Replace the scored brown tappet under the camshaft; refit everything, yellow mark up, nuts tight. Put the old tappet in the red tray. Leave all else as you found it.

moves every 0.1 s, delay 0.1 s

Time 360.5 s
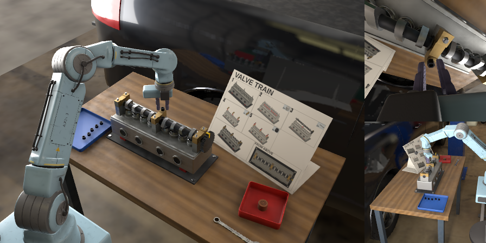C540 R483714526500600500403500475021e426635474

R497500504499444500500
R497500504499445500500
R496500503500445500500
R496500502500445500500
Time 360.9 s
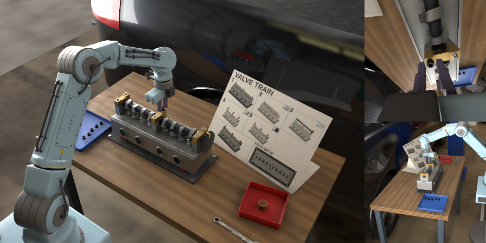C540 R482714527500600500445500416021e430633471

R495500501500445500500
R495500500499444500500
R495500499499444500500
R495500498500445500500
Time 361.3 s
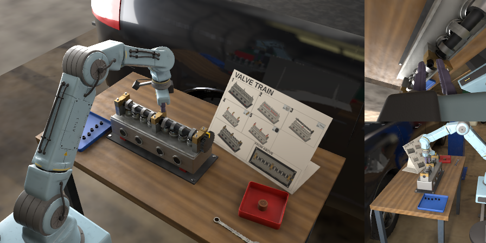C540 R480714527500600500526500403021e435632467

R496500497500445500500
R497500496499445500500
R497501496499445500500
R498501495500445500500
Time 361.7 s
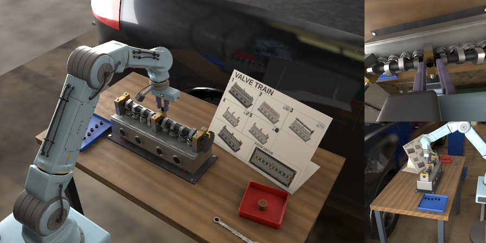C540 R479714526500600499589500454021e439630462

R499500495500444500500
R501499495500444500500
R501500495500446500500
R502500495500447500500
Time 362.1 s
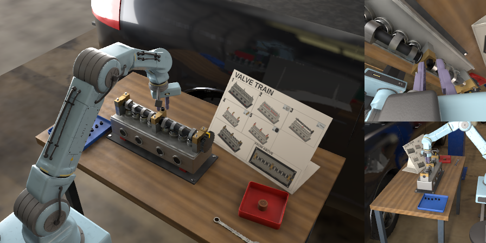C540 R478714524500600500594500535021e444629458

R503500497499447500500
R504500498499448500500
R504500498500452501500
R504500500500467501500
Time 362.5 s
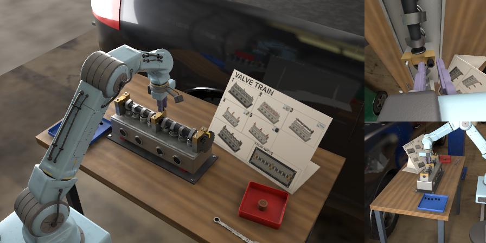C540 R480714522500600500533500594021e451630453

R502500503500482500500
R500500503500493500500
hold
hold
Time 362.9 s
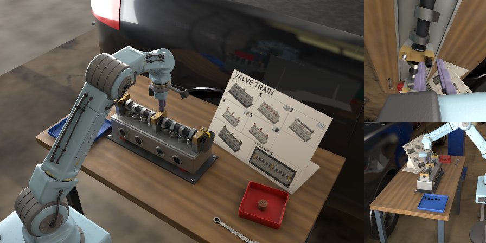C540 R480714523500600500517500599021e453631453

hold
R500500500500500500479
hold
hold
hold
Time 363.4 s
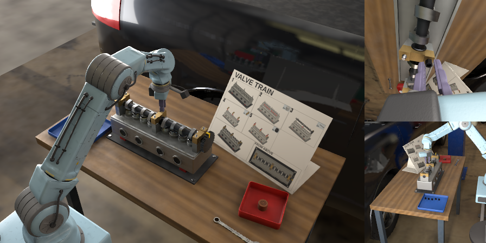C540 R481714523500600500517500599013e453631453

hold
hold
R499500499500507500500
R498500499500526500500
